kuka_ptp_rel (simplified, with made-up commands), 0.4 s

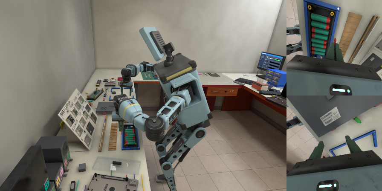R joints 102 67 -79 124 85 -91 -18, 412 -307 907, 0 1 -100, 96 -27 0, 71. L joints 91 51 -68 116 76 -99 -28, 448 241 884, 0 1 -100, 100 1 0, 3. Torso joints 411. Base. Camera 418 1198 1530, -10 -92 -39, -99 10 4

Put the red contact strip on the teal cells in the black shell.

R: PTP_REL {A1 -0.05, A2 -0.03, A3 -0.04, A4 -0.07, A5 -0.03, A6 0.04, A7 -0.04}
L: PTP_REL {A1 -4.39, A2 8.59, A3 0.34, A4 3.11, A5 -1.18, A6 4.69, A7 -4.78}
L: GRIP(0.0)
